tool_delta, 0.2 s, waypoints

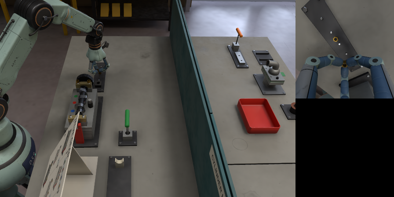R -232 914 1183, 0 100 0, 50 0 -87, 9, tips 0 -13 132, 11 6 132, -11 6 132. Base. Camera 977, 2 68 73, 100 -3 0

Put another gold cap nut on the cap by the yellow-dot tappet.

R484532456500500499491t500502498i496497497m504498498 B500500500
